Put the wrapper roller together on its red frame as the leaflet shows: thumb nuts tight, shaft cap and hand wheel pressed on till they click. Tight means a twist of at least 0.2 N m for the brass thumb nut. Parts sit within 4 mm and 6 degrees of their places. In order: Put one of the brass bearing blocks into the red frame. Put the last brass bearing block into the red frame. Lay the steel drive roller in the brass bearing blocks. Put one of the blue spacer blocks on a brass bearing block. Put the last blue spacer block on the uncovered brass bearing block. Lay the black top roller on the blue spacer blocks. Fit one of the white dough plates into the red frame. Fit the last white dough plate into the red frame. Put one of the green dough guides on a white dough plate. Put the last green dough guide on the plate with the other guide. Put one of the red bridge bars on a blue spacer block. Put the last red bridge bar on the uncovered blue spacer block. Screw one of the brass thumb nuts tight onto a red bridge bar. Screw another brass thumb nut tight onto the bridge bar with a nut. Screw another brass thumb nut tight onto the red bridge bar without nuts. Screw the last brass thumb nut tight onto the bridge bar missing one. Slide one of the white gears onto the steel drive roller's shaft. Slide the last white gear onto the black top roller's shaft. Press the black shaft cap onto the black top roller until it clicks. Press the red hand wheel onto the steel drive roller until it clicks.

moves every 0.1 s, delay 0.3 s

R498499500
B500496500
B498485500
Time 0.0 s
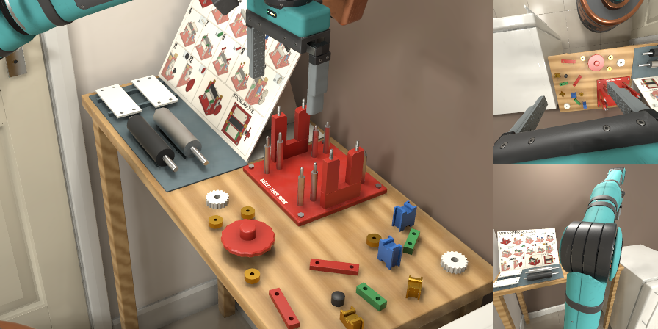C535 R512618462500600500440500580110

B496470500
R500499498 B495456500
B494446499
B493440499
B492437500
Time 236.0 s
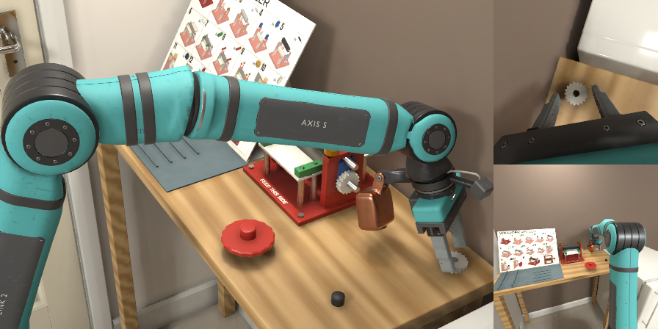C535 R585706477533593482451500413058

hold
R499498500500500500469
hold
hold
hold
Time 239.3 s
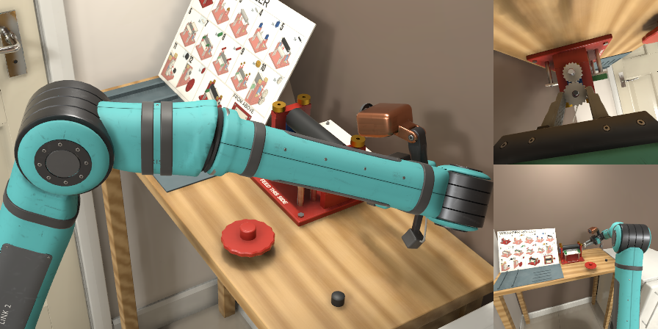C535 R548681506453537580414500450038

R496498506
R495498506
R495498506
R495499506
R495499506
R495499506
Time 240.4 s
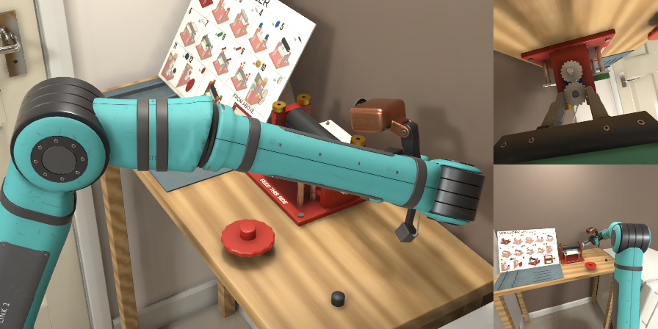C535 R545681510453537580414500450038

R495499506
R496498505
R497498503500500500510
R498498501500500500506
hold
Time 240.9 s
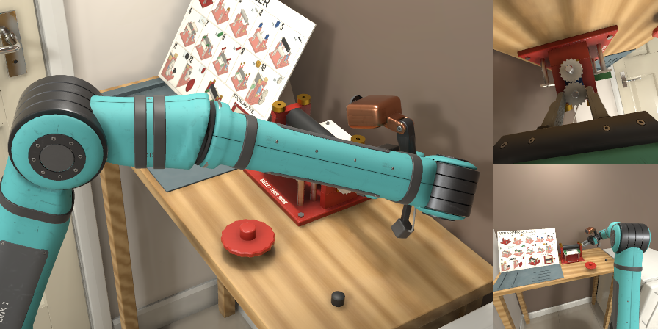C535 R544681513453538580414500450038

hold
hold
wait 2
R506499488
R511500475498500498500
R511504461490502494500
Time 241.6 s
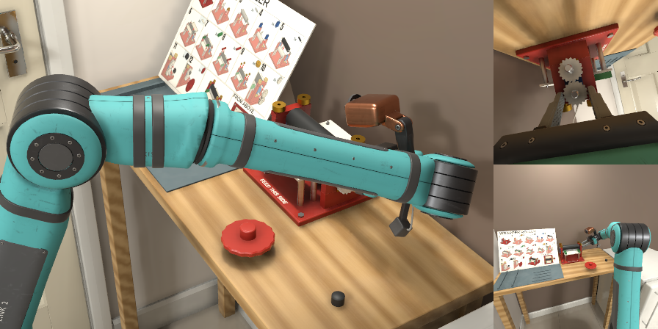C535 R544681513453537580414500450044

R504508455480504488500
R495510455472505484500
R490511457467506483497
R488511458465506483500
R488511459464506483500
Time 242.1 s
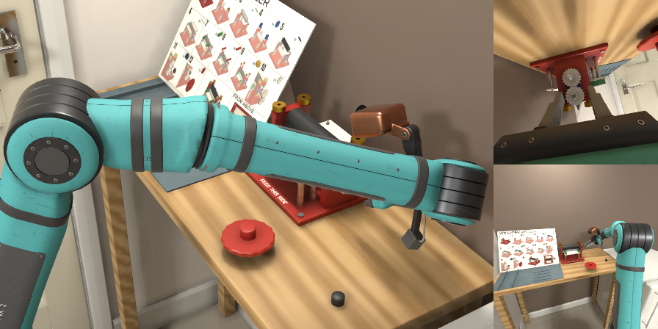C535 R547684500460554574412500452044

R487510458464506483500
R488509457464506483500
R488508457463506484500
R487507457463506485500
R487506457462507485500
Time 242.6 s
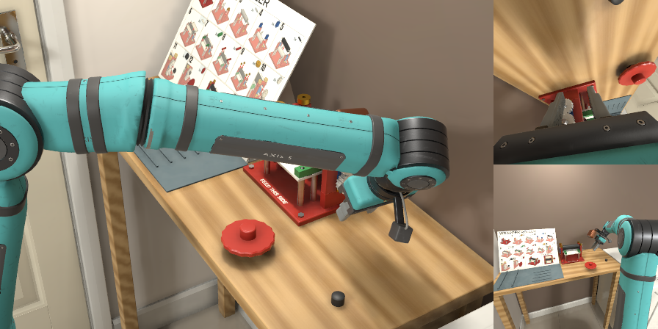C535 R543689484481588543408500460041

R486505456462507486497
R486503456462506487500
R486504457464506488500
R488508464469505490500
R490512473476504492500
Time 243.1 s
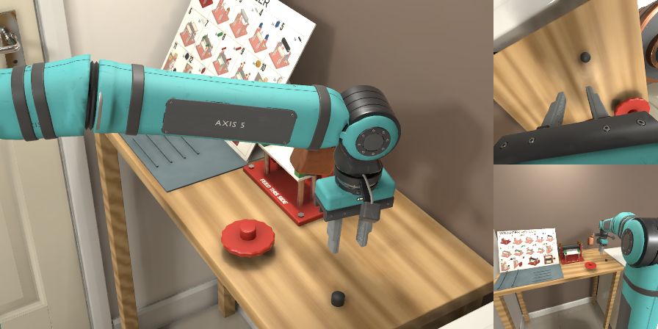C535 R538692466501600495405499469038

R494511484485502495500
hold
R498502497
hold
R499499500499500500500
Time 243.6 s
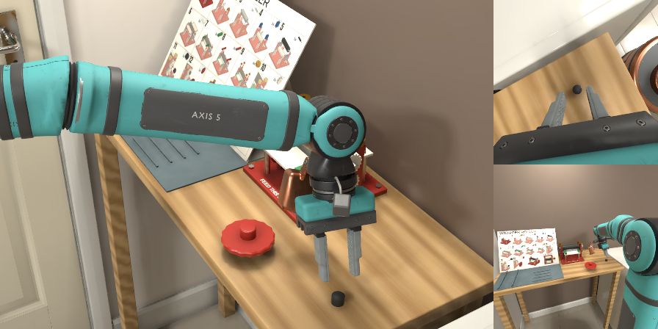C535 R535696456510593465404500473038

R499499500
hold
hold
hold
hold
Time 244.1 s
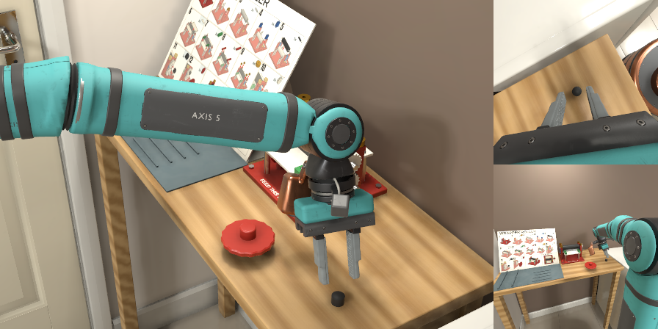C535 R535696456510593464404500473038

hold
R499499499
hold
hold
R498499500
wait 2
R499511500
R500522500
R500529500
R499526500
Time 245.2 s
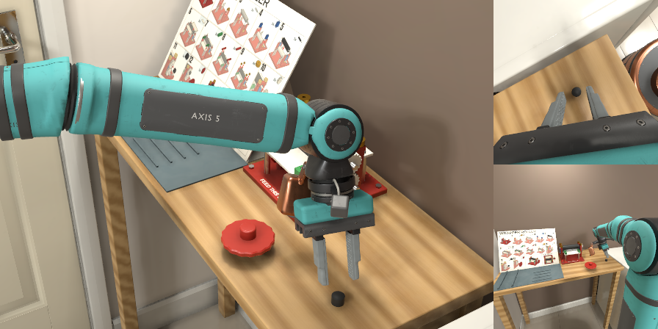C535 R535697456510593464404500473038

R499517501
hold
hold
hold
R498499500500500500471
